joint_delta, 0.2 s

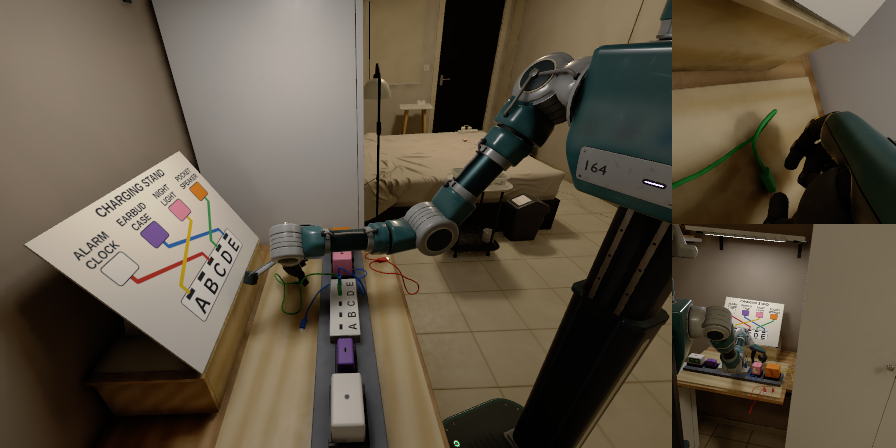R joints 32 8 3 64 -37 -100 56, 543 -365 36, -37 -8 -93, 23 -97 -1, 13, tips 18 27 107, 17 67 108, 6 43 74, -10 40 66, -22 39 59. Torso joints 842. Base. Camera 629 282 556, -25 -84 -49, -95 31 -5

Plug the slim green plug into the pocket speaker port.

R533503540450535492494497t500502499i501498500m500500500r500500500l500500500 B500500500
